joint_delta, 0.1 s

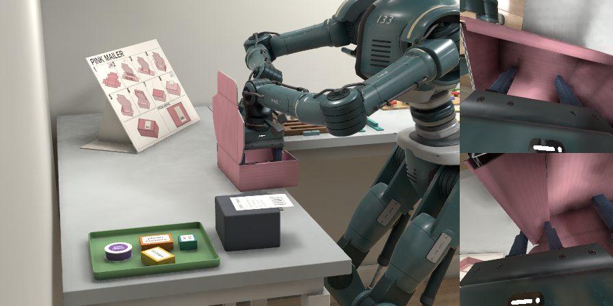R joints 73 37 -92 117 42 -79 85, 468 -100 851, 51 4 -86, -1 100 4, 34. L joints 68 20 -84 95 69 -91 -15, 427 34 815, 0 1 -100, 100 1 0, 78. Torso joints 361. Base. Camera 927 1766 1384, -23 -93 -27, -97 24 -2

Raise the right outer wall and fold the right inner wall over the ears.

R478492469503415492526497 L495498494494494506498501 B500500500
